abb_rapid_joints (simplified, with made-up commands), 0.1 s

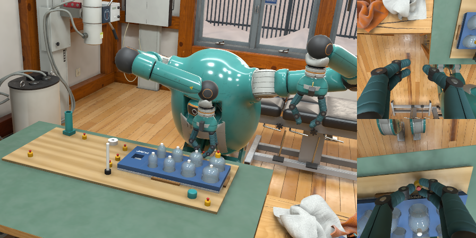R joints 136 30 -89 109 103 -74 15, 357 82 46, 0 0 -100, -1 100 0, 6, tips 0 -11 144, 12 13 146, -12 11 146. L joints 140 114 -78 113 -65 113 -57, 372 418 243, 1 0 -100, 0 -100 0, 24, tips 0 21 146, 12 -20 147, -12 -20 147. Torso joints 338. Base. Camera 1638 483 690, -87 -34 -36, -39 92 6
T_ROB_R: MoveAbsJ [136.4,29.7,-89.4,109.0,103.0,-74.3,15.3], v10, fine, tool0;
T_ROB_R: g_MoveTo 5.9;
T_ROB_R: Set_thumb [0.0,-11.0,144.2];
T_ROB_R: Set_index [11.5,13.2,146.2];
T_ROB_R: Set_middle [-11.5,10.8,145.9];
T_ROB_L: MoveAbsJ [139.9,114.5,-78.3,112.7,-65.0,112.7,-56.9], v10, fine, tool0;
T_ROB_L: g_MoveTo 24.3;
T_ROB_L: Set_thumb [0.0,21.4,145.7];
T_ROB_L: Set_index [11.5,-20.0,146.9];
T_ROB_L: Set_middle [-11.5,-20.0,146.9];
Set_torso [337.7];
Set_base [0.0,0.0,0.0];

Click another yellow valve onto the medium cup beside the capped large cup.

T_ROB_R: MoveAbsJ [138.4,31.9,-86.9,106.2,107.0,-77.2,12.9], v200, fine, tool0;
T_ROB_R: g_MoveTo 0.0;
T_ROB_R: Set_thumb [0.0,-3.4,141.3];
T_ROB_R: Set_index [11.5,4.3,143.1];
T_ROB_R: Set_middle [-11.5,4.4,143.1];
T_ROB_L: MoveAbsJ [139.8,114.4,-78.3,112.7,-65.0,112.7,-56.8], v10, fine, tool0;
T_ROB_L: g_MoveTo 24.9;
T_ROB_L: Set_thumb [0.0,21.3,145.8];
T_ROB_L: Set_index [11.5,-20.4,147.0];
T_ROB_L: Set_middle [-11.5,-20.4,147.0];
